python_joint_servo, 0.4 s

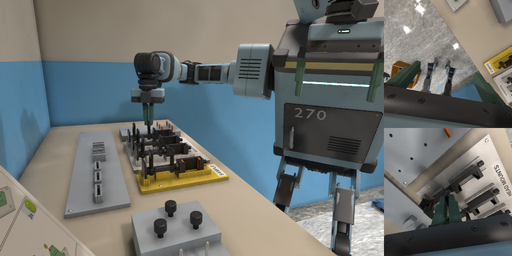R joints -47 70 87 117 90 -98 161, 297 -567 83, 1 1 -100, -44 90 0, 6. L joints 148 12 -87 94 116 -97 84, 432 -4 250, 0 0 -100, 0 -100 0, 110. Torso joints 343. Base. Camera 969 -13 300, -84 -47 -27, -49 87 2
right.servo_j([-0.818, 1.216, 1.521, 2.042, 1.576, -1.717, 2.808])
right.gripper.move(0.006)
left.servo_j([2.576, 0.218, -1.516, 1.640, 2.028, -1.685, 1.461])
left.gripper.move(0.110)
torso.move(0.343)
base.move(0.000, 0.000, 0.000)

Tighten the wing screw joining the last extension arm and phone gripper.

right.servo_j([-0.830, 1.218, 1.525, 2.043, 1.571, -1.720, 2.901])
right.gripper.move(0.000)
left.servo_j([2.576, 0.217, -1.516, 1.639, 2.028, -1.685, 1.461])
